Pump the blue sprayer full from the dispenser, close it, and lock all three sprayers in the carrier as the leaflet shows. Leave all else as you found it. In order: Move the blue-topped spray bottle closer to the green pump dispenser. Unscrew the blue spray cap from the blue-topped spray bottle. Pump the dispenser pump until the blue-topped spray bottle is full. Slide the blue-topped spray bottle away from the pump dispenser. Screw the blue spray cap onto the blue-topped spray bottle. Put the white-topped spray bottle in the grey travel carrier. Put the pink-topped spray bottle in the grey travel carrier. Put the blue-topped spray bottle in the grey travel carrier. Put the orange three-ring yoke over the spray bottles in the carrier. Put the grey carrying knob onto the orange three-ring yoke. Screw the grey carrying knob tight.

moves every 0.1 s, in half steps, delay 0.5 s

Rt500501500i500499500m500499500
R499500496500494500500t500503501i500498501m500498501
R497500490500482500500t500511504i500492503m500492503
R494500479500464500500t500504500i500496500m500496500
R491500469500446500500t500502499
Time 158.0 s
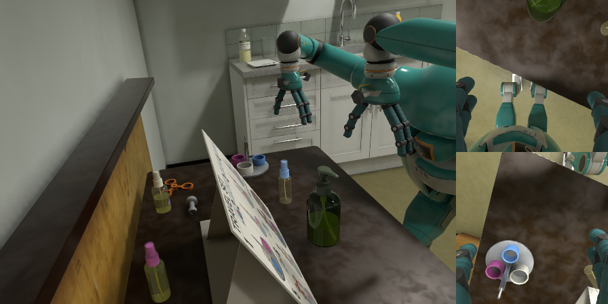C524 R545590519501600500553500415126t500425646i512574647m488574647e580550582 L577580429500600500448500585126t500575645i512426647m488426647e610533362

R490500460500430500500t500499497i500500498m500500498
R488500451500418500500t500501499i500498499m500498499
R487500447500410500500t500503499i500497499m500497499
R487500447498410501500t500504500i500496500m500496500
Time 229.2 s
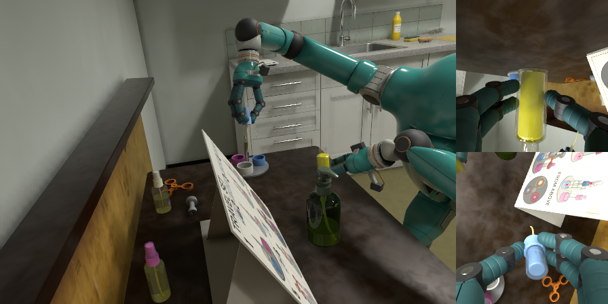C524 R510573469491594468423473442013t500485644i512514645m488517647e552536550 L553608454443548566424498435028t500523644i512478646m488478646e619598349

R564500499524488499500 L459514539506506505500
R542500498514492499500 L473508523504504502500
R520500500507496500500 L486502511
R507500500
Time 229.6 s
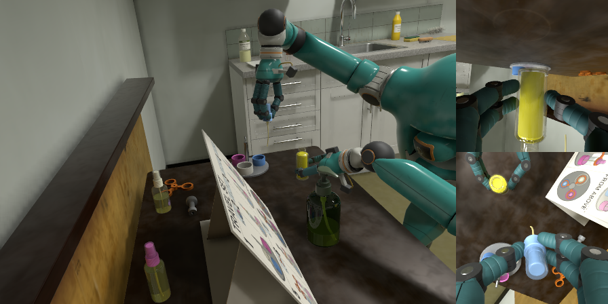C524 R526573472490599494434489426013t500485644i512514645m488517647e552531545 L540612468446539574419501441028t500523644i512478646m488478646e611603361

L500500500
hold
hold
hold
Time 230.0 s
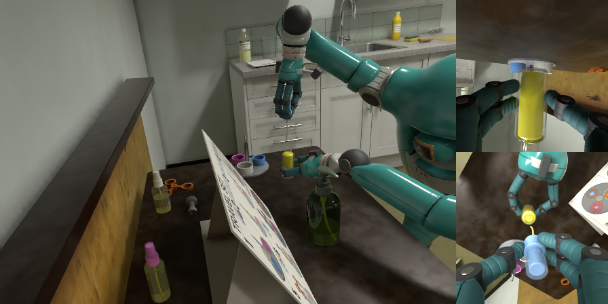C524 R536573472490599506439499421013t500485644i512514645m488517647e553527541 L534614474448535578417501444028t500523644i512478646m488478646e606602367

hold
hold
hold
R499504498
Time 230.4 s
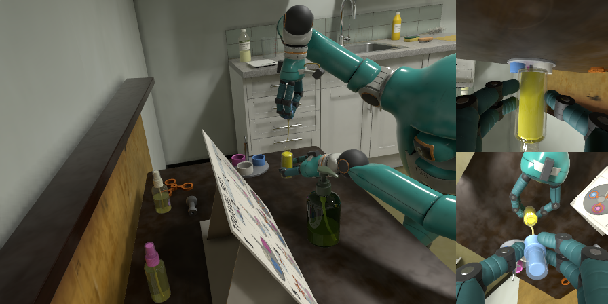C524 R536573472490599506439499421013t500485644i512514645m488517647e553527541 L534614474448535578417501444028t500523644i512478646m488478646e607603367

R500508497502500499500
R500514497
R500522497
R500532500
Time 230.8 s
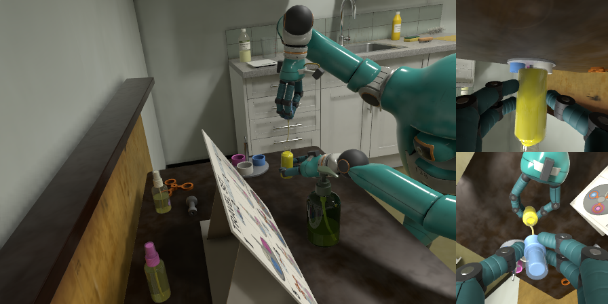C524 R536573472490599506439499421013t500485644i512514645m488517647e553527541 L534614474448535578417501444028t500523644i512478646m488478646e607603367

R498540504
R496548508
R496552508
R496550508
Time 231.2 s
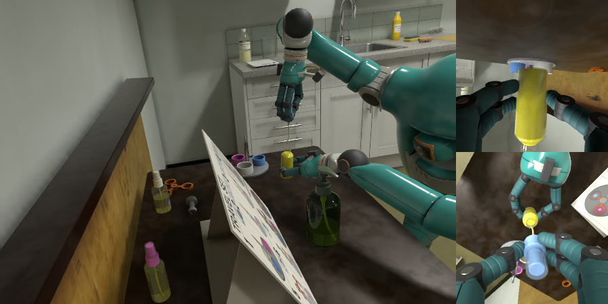C524 R536576472491599507439500421013t500485644i512514645m488517647e552528540 L534614474448535578417501444028t500523644i512478646m488478646e607603367

R496542505
R498530504
R500518503
R500508500
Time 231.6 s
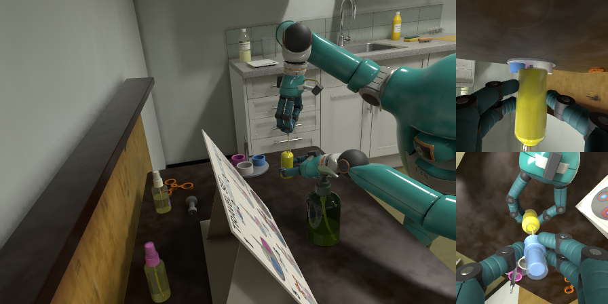C524 R536586473491599507439500421013t500485644i512514645m488517647e551530542 L534614474448535578417501444028t500523644i512478646m488478646e607603367

hold
hold
hold
R496504505491500494500
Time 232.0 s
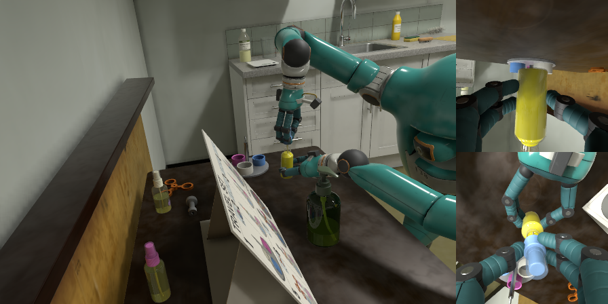C524 R535593474491599507439500421013t500485644i512514645m488517647e551532544 L534614474448535578417501444028t500523644i512478646m488478646e607603367

R493510508481500489500
R493512510479500486500
R494510509482500486500
R496508505488500491500
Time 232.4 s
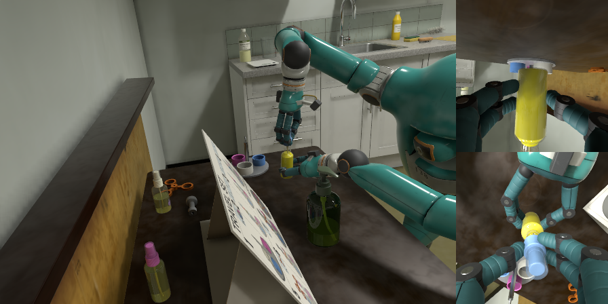C524 R535593474491599507439500421013t500485644i512514645m488517647e551532543 L534614474448535578417501444028t500523644i512478646m488478646e607603367

R498506501
R503504498
R504502495
R505502494
